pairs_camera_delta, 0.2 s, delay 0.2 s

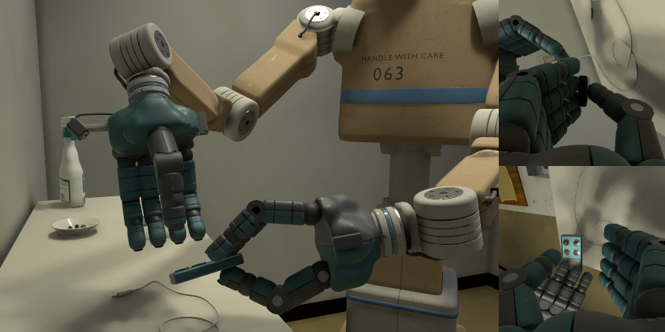R -107 72 574, 22 93 -31, -26 36 89, 62, tips 0 -46 180, 43 42 183, 14 42 183, -14 42 183, -43 42 183. L -18 119 550, -98 19 11, 18 97 -17, 8, tips 0 21 180, 43 -13 184, 14 -13 184, -14 -13 184, -43 -13 184. Camera 302, 0 -99 -14

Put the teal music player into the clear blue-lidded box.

R: position x=+4 y=-1 z=-4 rotation rx=-1.3 ry=+0.4 rz=-0.9 grip=+1 thumb thumb_x=+0 thumb_y=+0 thumb_z=+0 index index_x=+0 index_y=+0 index_z=+0 middle middle_x=+0 middle_y=+0 middle_z=+0 ring ring_x=+0 ring_y=+0 ring_z=+0 little little_x=+0 little_y=+0 little_z=+0 | L: position x=-10 y=-5 z=+14 rotation rx=-7.5 ry=+3.6 rz=+1.3 grip=-8 thumb thumb_x=+0 thumb_y=-13 thumb_z=-5 index index_x=+0 index_y=+7 index_z=-3 middle middle_x=+0 middle_y=+5 middle_z=-2 ring ring_x=+0 ring_y=+5 ring_z=-2 little little_x=+0 little_y=+7 little_z=-3
